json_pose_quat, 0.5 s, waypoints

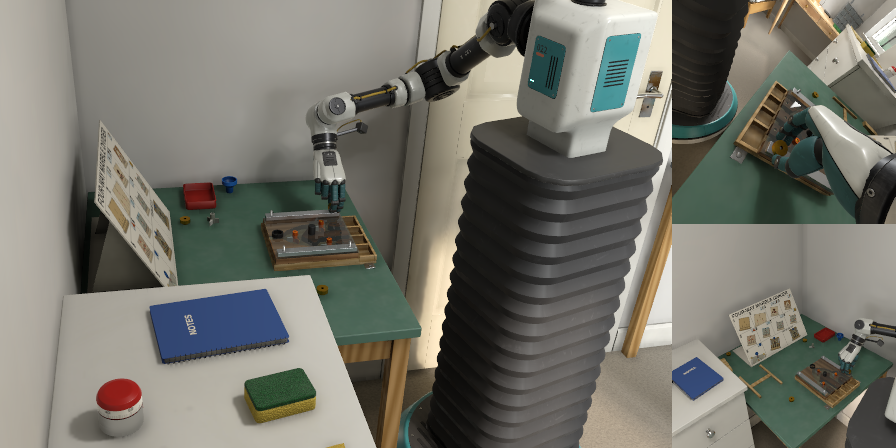R 321 -390 66, 0 0 -100, 24 97 0, 22, tips 14 28 125, 24 65 126, 6 64 126, -10 42 59, -22 40 54. Base. Camera 1178 1113 978, -44 -76 -49, -88 47 6
{"arm": {"position": [0.321, -0.390, 0.066], "rotation": [0.001, 0.123, 0.992, 0.001], "gripper": 0.022, "thumb": [0.014, 0.028, 0.125], "index": [0.024, 0.065, 0.126], "middle": [0.006, 0.064, 0.126], "ring": [-0.010, 0.042, 0.059], "little": [-0.022, 0.040, 0.054]}, "base": [0.000, 0.000, 0.000]}

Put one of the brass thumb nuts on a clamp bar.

{"arm": {"position": [0.321, -0.391, 0.064], "rotation": [0.003, 0.418, 0.908, -0.002], "gripper": 0.020, "thumb": [0.014, 0.029, 0.125], "index": [0.023, 0.064, 0.126], "little": [-0.021, 0.040, 0.054]}, "base": [0.000, 0.000, -0.001]}
